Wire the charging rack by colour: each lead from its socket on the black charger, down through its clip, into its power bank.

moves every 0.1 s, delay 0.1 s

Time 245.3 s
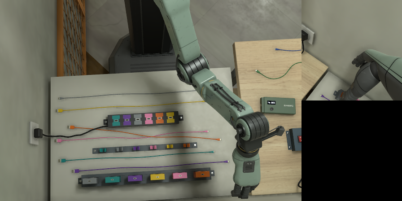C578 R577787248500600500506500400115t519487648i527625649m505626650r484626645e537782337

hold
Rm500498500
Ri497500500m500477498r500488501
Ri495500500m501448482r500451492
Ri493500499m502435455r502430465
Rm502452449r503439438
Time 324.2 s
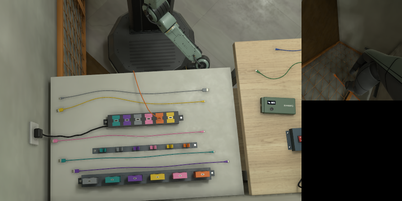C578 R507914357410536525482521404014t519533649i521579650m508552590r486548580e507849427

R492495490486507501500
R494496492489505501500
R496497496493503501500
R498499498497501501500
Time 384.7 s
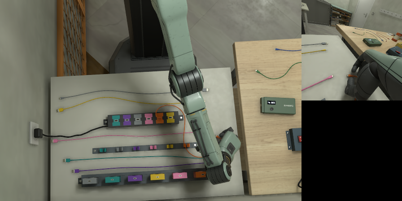C578 R572853281483597517570500572009t523537629i524576630m508553590r486549580e532772322

R505508504499489499500
R502508503499494499500
R501507501499497499500
R500507500
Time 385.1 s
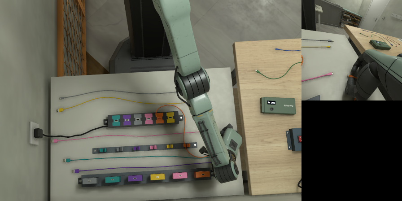C578 R573856282483598514563500578009t523537629i524576630m508553590r486549580e535770320

R500505500
R500504500
Rt499499500
Ri499500500
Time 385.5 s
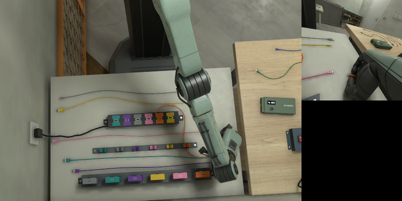C578 R573858282483598514563500578009t523537628i524576630m508553590r486549580e536768319

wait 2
Rt499502501i500497501
R500503500t499504501i500496501
hold
Ri501496501
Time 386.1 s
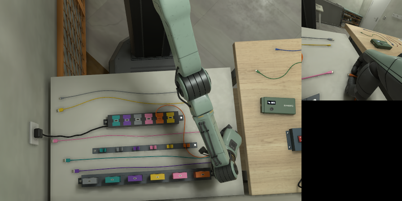C578 R573857282483598514563500578003t523540628i524573630m508553590r486549580e536768319

Ri501495501
hold
Rt500502500i500495500
Rt500503501i500495500
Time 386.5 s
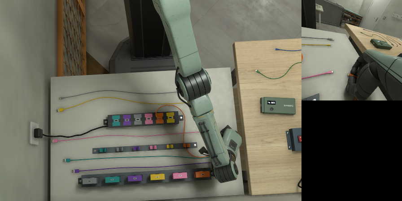C578 R573858282483598514563500578000t523542628i525567630m508553590r486549580e536768319

hold
Rt500499500i500499500
Rt500503499i501497498m500500497r500500498
Rt500506497i501494496m500499496r500500496
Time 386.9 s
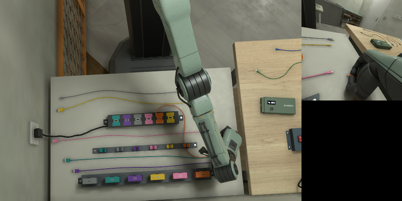C578 R573858282483598514563500578000t523542628i525565630m508553589r486549580e536768319

Rt500507497i501494496
Rt500508498i501493497m500500496r500500496
Rm500500496r500500497
Rt501505499i501495498m500500496r500500497
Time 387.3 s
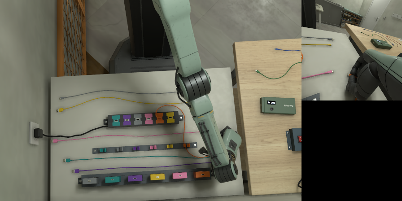C578 R573858282483598514563500577000t522544627i525564630m508552584r486549574e536768319

Rt500502499i500498499m500500496r500501497
hold
Rt500502500m500501500r500501499
hold
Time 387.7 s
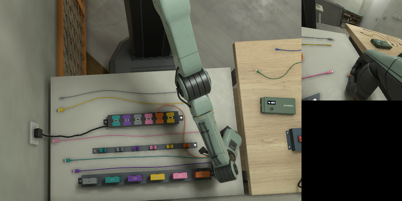C578 R573858282483598514563500577000t522543627i525565629m508553581r486550572e536768319

Ri500498500m500500502r500500502
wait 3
R499502501
R499501501
R500498501
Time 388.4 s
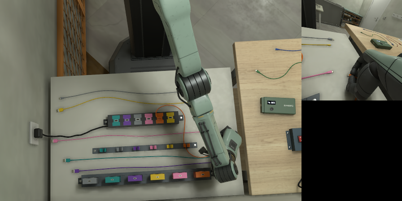C578 R573858282483598514563500578000t522543628i525565630m508552582r486550574e535769319

R499495501
R499490500t501504499i501496498m500500501
R498485500m500501500r500500499
R498481500m500501498r500500498
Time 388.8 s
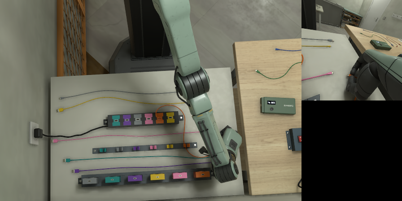C578 R572853282483598514563500578000t522543628i525565631m508552582r486550573e534772322

R497480501
R498484500
R499489500
R499495500
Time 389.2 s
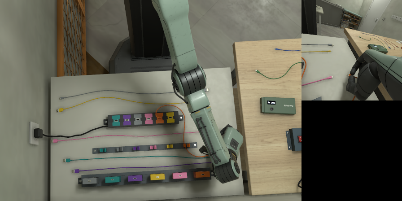C578 R572846282483598514563500577000t523543628i525565631m508553580r486550572e533774325

Rr500501499
R500500500m500500499
Rr500501499
Rr500500499
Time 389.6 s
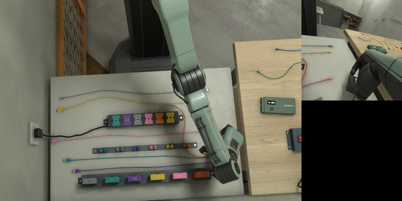C578 R571846282483598514563500577000t523543628i525565631m508553579r486551571e532774324

R500499498498502498500
R500497496496504495500
R499494493493507491500
R497490491490509487500
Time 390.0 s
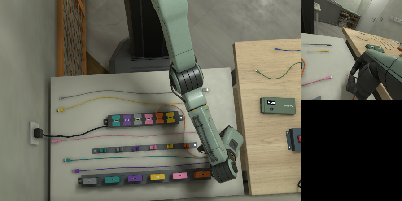C578 R572844280491599509568500573000t523543628i525565631m508553579r486550570e529778328

R495484490488509484500
R494478489487508482500r500500501
R492473487486506482500m500500501
R491471485485504482500m500500502r500499502
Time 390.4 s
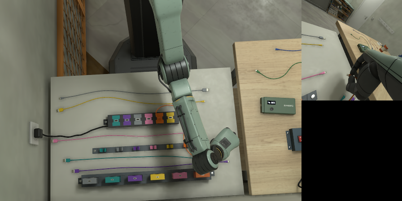C578 R570835274516598488576495565000t523544628i525564630m508553579r486550571e519787339

R490473482483503482500t500504499
R489477480482503482500t500504498i500496498
R487481478482505483500t501505498i501495498
R486484477482507483500i501494497m500500499r500501499
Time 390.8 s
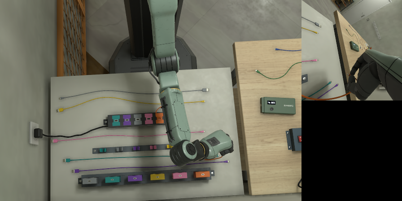C578 R566824264539584462578492562000t522545628i525564631m508553581r486550572e511791347

R485487477481507484500t501506498i501493497
R484490476481508485500
R483495475481509485500t501507497i501492496m500500498r500500498
R483501475481509486500
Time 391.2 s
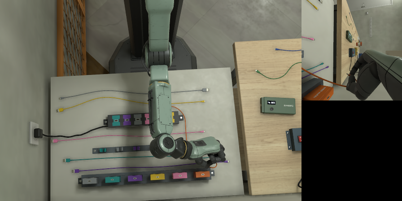C578 R559818251551555433583489554000t522545628i525564631m508553579r486550570e506794354

R484507477483509488500t501509496i502490494m500500497r500501498
R486512481485509491500
R490515488490507495500
R495517494495504497500m500501498r500500499
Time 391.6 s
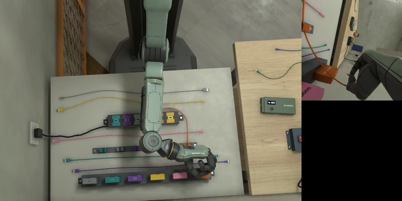C578 R554821243548536420587488548000t522545629i525564632m509553577r486551569e505795358

R498514498i502491495
R499510500t500506497i501494496r500501498
R500505500t500505498i501494497
Rt500504498i501495497r499500500
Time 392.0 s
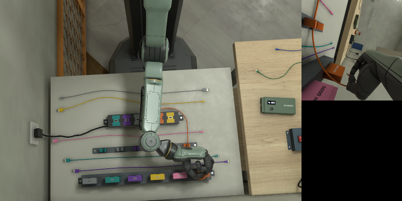C578 R553826243548534419588488547000t522545629i525564632m509554576r486552567e504795358

Rm500500501r500499501
hold
hold
R501498501
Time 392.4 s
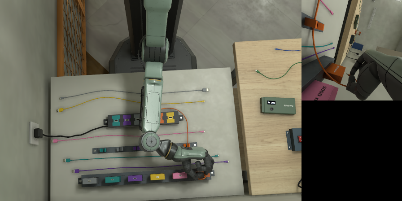C578 R553825243548534419588488547000t522545629i525564632m508554576r486551568e504795358

R502495502
R506492507503500501500
R512491513507501503500
R518495521511501505500
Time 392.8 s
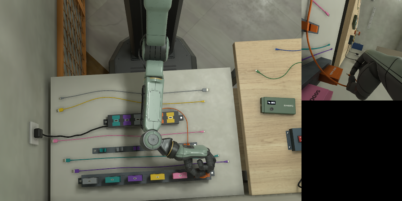C578 R556823246546539421588488545000t522545629i525564632m508554576r486551568e505796361

R522502528515502507500
R523508530518503508500
R523514531519503509500t501505498i501494497
R521518530519504509500i501493496
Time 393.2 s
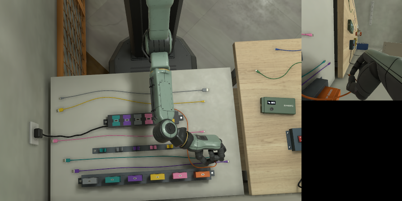C578 R565827259537564432592488538000t522545629i525564632m508554576r486551568e508798368

R518521529519505510500i501494497
R515524528518506511500t500506497i501494496
R512527527518507511500t501507497i502493496
R509528524516507509500t501508496i502492495m500500499
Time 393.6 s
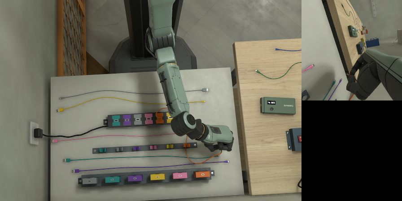C578 R572839273519585451596494526000t522545629i525563632m509554576r486551568e510798371

R506527520513506508500t501509496i502491494r500501499
R503524515509504506500t501506497i501493495
R501519510505502503500t501507497
R500516506t501506497
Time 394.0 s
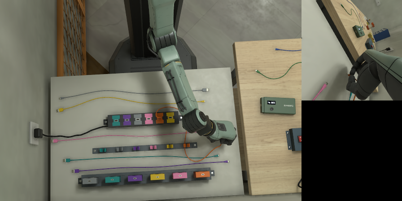C578 R573851280507593463598500519000t523545629i526564632m509554575r486552567e511798372

R500512503501500500500t500504498i500495497
R500508502m500500501r500499501
R500504500
R500502500
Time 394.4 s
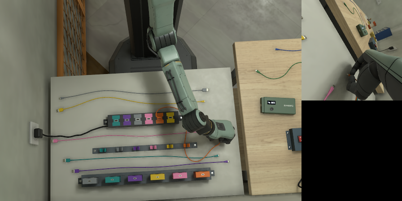C578 R573854281507593463598500519000t522545629i525563632m509554576r486551568e511798372

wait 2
Rt501503499i501497498
Rt500501500i500499500
Rt500499500i500501500
hold
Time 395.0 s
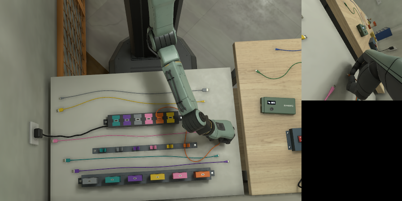C578 R573854281507593463598500519000t522545629i525564632m509554576r486551568e511798372

Rt500498500i500502500
Rt500498500
Rt500496500i499504500
Rt500493500i499509499m500499505r500498505
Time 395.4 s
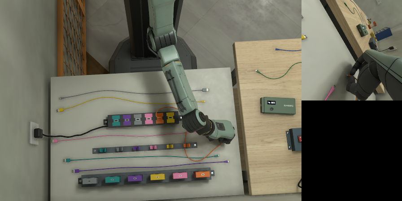C578 R573854281507593463598500519000t522543629i525566632m509554576r486551568e511798372

Rt500493500i499509499m500498509r500497507
Rt500496500m500498509r500497508
Rt500499500m499500507r500499507
Rt500502500m499500505
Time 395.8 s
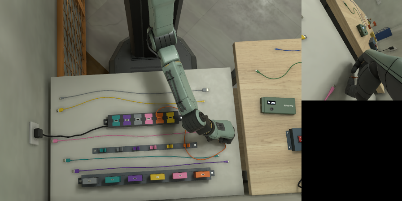C578 R573854281507593463598500519008t522536629i524575631m509552585r486548576e511798372

hold
hold
Rr500500501
hold
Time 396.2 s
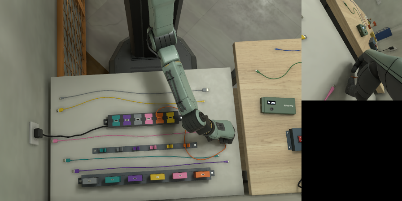C578 R573854281507593463598500519007t522538629i524575631m508552589r486548579e511798372

hold
hold
hold
R500498500
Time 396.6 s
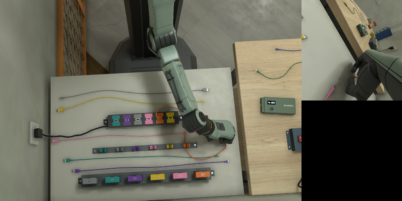C578 R573854281507593463598500519007t522538629i524575631m508552589r486548580e511798372

R500494500
R499488500
R497482500
R494477500
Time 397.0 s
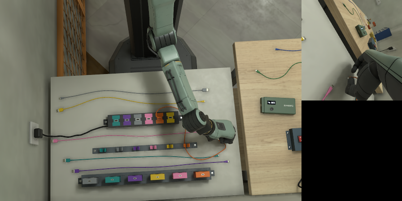C578 R572849281508593463598500519007t522538629i524575631m508552589r486548580e511798373

R493476499
R495481499
R497488500
hold
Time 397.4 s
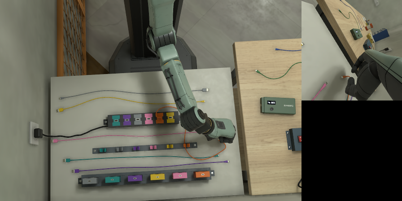C578 R570841281508593463598500519007t522538629i524575631m508552589r486548580e511798372

hold
hold
hold
R503496497503499502500t500500499i500498499
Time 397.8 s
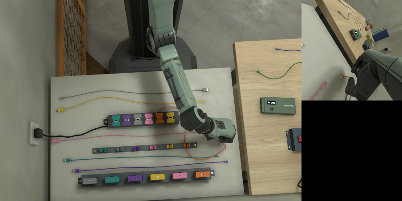C578 R570841281507593463598500519007t522538629i524575631m508552589r486548580e511798372

R508492494506499505500t501503498i501496498m500500499r500500499
R512489491510499508500t500500499i500499499m500501500r500501500
R514487490512499509500t500500501
R512488491511499508500t500499501m500500501r500500501
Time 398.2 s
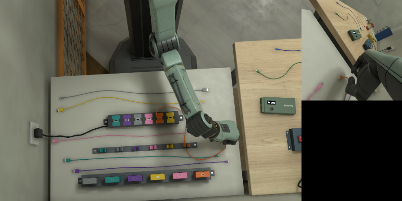C578 R573837279500597474598506521005t522539628i524573630m508552589r486549579e517795359

R507492494508500506500i500501501
R503496498504500503500i500500501
hold
R500499500500500500500
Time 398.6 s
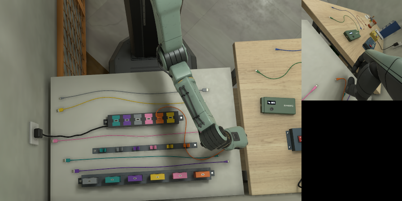C578 R576834277492598484597511523006t522538629i524574631m508552590r486548580e520792352

hold
hold
hold
R500502500
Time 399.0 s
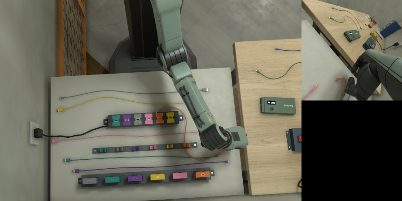C578 R576834277492598484597511522006t522538629i524574631m508552589r486548580e520792352

R500509500e500509500
R500517500e500518500
R500522500e500522500
R500522500e500521500
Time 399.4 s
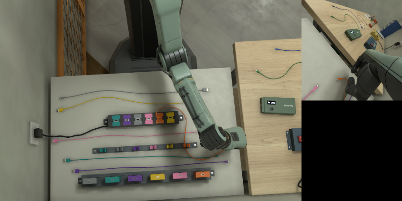C578 R576840277492598484597511522006t522538629i524574631m508552589r486548580e520799352

R500519500e500520500
R500512500e500515499
hold
hold
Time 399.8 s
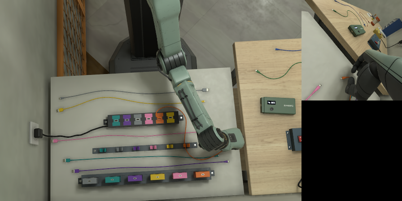C578 R576847277492598484597511522006t522538629i524574631m508552589r486548580e520805352

hold
hold
R501499498503499503500
R502499495507497505500
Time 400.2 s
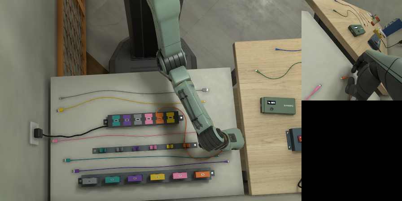C578 R576847277492598484597512523006t522538629i524574631m508552589r486548580e521804350

R504500490510494506500
R504500487513492507500
R503499488514491506500
R501500492512488504500
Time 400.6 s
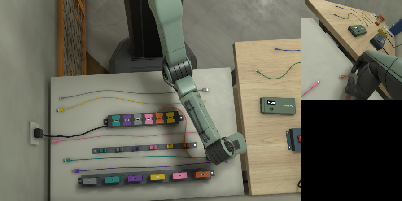C578 R577846273483599500593516534006t522538629i524574631m508552589r486548580e528795334

R499501494511486502500
R498499497510485501500
R496497501510482500500
R495496504510481499500
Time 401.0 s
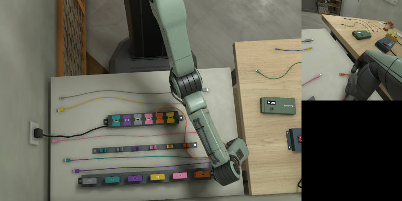C578 R576846271479597512582511557006t522538629i524574631m508552589r486548580e534783321

R496496505508486499500
R497497505504492500500
hold
R500499501500499500500
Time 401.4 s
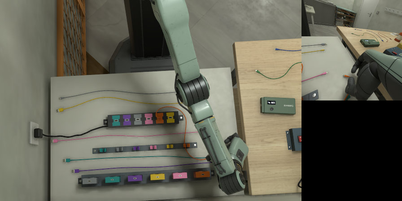C578 R575845274477596517570504572006t522538629i524574631m508552589r486548580e536778316

hold
R500500499
hold
hold
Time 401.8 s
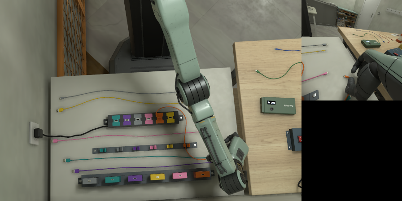C578 R575845274477596517569504572006t522538629i524574631m508552589r486548580e536778316

Rt500500501i500501501
Rt501494508i498509510
Rt500477518i496527518
Rt498459519i496538517
Rt499462512i498538507
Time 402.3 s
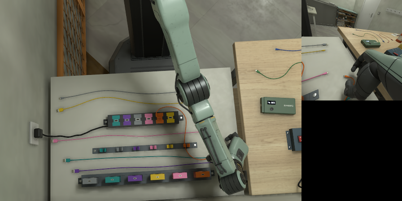C578 R575845274477596517569504572041t522517646i520601649m508552589r486548580e536778316

Rt500474502i500521500
Rt498488498i500510498
Rt498493498i500504499
hold
